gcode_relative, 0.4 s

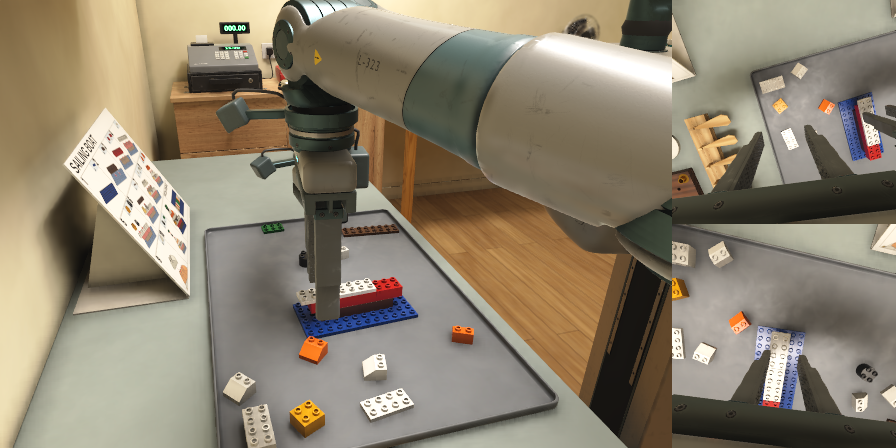R 539 119 885, 0 0 -100, 35 -94 0, 43. L 519 337 997, 0 1 -100, 18 -98 -1, 65. Camera 487 804 1295, 3 -91 -42, -100 -4 0

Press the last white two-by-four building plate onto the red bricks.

T1 G91 G1 X-17.7 Y-77.0 Z43.2
T2 G91 G1 X-43.2 Y-11.4 Z-74.9 A-0.2 B0.1 C8.2 S43.4
